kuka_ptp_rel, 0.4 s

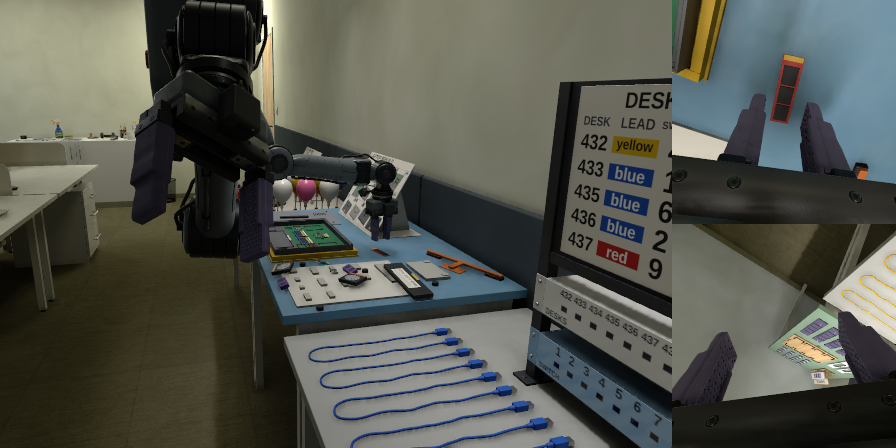R joints -6 6 93 134 4 -98 -43, -13 -706 389, -10 -67 -74, 75 43 -49, 94. L joints 21 5 10 66 -15 -87 -73, 542 334 57, -1 0 -100, 97 24 0, 34. Torso joints 625. Base. Camera -19 -1100 490, 27 93 -25, 96 -27 1

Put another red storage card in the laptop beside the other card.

R: PTP_REL {A1 -0.01, A2 0.00, A3 -0.04, A4 0.00, A5 0.00, A6 0.00, A7 0.05}
L: PTP_REL {A1 0.40, A2 0.17, A3 0.04, A4 -1.71, A5 -0.48, A6 1.37, A7 -0.77}
